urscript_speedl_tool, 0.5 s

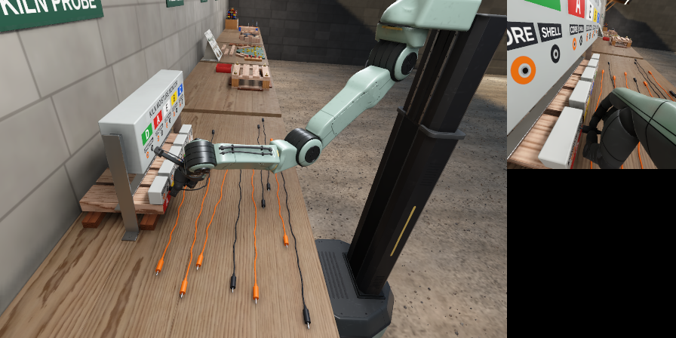R -219 550 718, -47 88 -1, 13 8 99, 0, tips 21 42 129, 25 67 131, 8 54 75, -14 52 66. Base. Camera 622, 3 53 85, 100 -6 0

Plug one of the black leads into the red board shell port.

speedl(in_tool([0.003, 0.000, 0.002, 0.00, 0.00, 0.00]), a=5)
rq_move(255)
set_thumb([0.004, 0.020, -0.016])
set_index([0.004, -0.018, -0.016])
set_middle([0.000, -0.002, 0.002])
set_ring([0.000, -0.002, 0.002])
set_base([0.000, 0.000, 0.000])
